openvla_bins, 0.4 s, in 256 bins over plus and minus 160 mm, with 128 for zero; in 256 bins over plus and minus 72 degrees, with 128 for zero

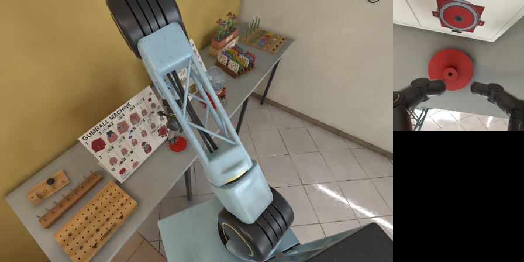R -99 25 1052, 1 61 79, 48 -70 53, 38, tips 0 -32 158, 30 125 157, 0 29 160, -30 124 158. Base. Camera 919, 0 -60 -80

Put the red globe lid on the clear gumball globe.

124 141 128 128 129 129 64 128 128 128 128 128 128 128 128 128 128 128 128 128 128 128
